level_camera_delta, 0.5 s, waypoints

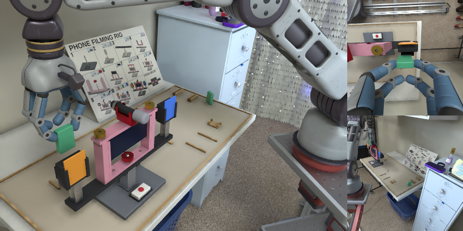R -207 335 477, -1 100 -1, -59 -2 -81, 31, tips 19 -23 147, 18 24 147, -18 8 143, -18 -10 143. Base. Camera 1429, 4 52 85, 100 -7 0

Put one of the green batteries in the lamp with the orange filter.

R497522490500499500485t500507498i500489497m500503501r500497501 B500500500
